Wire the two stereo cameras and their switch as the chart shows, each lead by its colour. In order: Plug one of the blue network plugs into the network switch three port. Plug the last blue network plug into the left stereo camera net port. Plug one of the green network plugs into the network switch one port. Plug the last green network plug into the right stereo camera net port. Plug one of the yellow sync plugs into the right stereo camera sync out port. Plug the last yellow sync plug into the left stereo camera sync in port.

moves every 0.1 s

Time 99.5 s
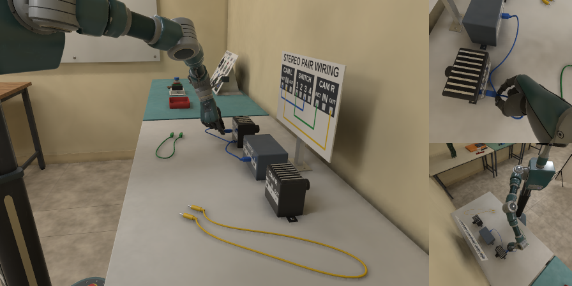C522 R508606549541581542495548412000t522553619i521576625m505540564r490538559l479538554e475513484

hold
Rt500502500i500495500
Rt500503499i501494499
Rt500504499i501493499
Rt500505498i501492499
R499499500t500506496i500492498
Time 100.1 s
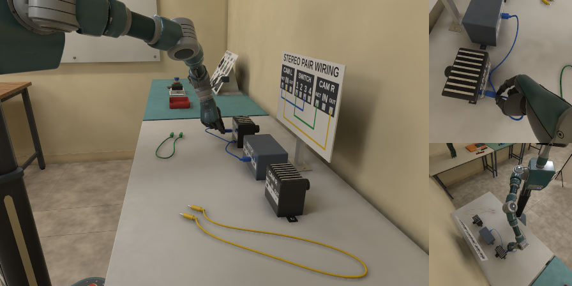C522 R508606549540581542495548412000t522555618i522572626m505540564r490538559l479538554e475513484

Rt500507495
Ri498491497
hold
hold
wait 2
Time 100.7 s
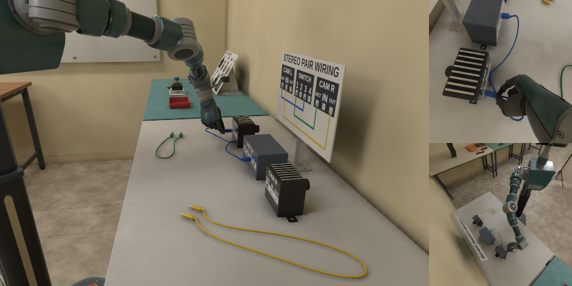C522 R508606549541581542495548412000t521555618i520571625m505540564r490538559l479538554e475513484

R498498499
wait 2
R498499499
hold
R500499499
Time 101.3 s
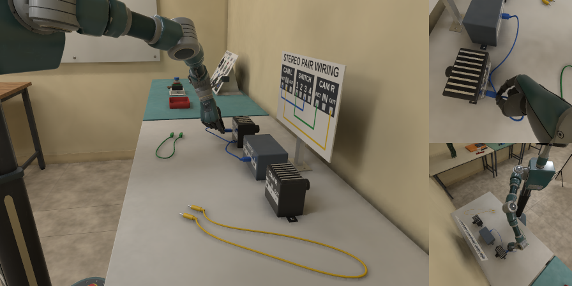C522 R508606549541581542495548412000t521555618i520571625m505540564r490538559l479538554e475513484

R504499498
R507499498
R510499499
R511499500t503501500i502499501
